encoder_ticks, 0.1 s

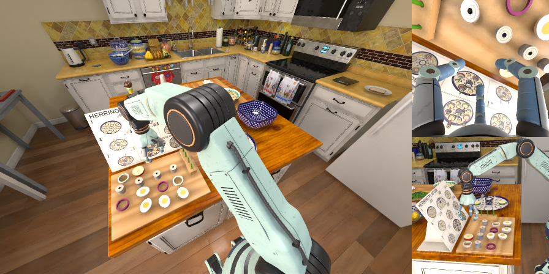R joints -21 33 75 -4 65 -66, 538 202 99, -1 -1 -100, 2 100 -1, 65, tips 0 -40 147, 35 20 147, -35 20 147. Torso joints 276. Base. Camera 45 172 616, 64 -33 -70, -47 -89 0
1811,2427,2902,2005,2786,1293,65,0,-40,147,35,20,147,-35,20,147,276,0,0,2048

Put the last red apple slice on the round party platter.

1760,2464,2862,2003,2789,1379,65,0,-41,147,34,20,147,-35,20,147,276,0,0,2048
